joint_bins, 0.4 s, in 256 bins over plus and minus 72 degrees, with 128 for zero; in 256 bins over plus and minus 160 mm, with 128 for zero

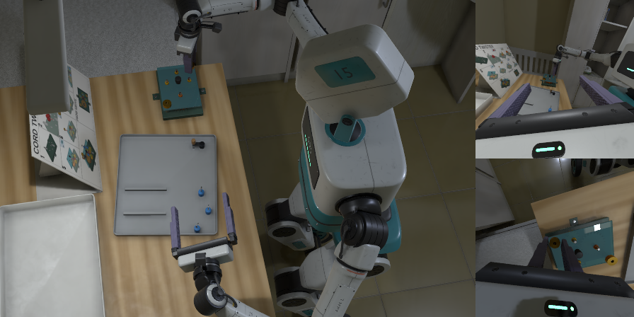R joints 63 77 -60 92 -96 94 -148, 427 -494 63, 0 0 -100, 33 94 0, 34. L joints 30 45 -14 105 -53 72 -37, 438 108 259, 2 -99 -10, -94 -6 33, 128. Torso joints 308. Base. Camera 491 847 1814, -9 -49 -87, -99 10 5

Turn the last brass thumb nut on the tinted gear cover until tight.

128 128 128 128 128 128 117 48 128 128 128 128 128 128 128 255 128 128 128 128
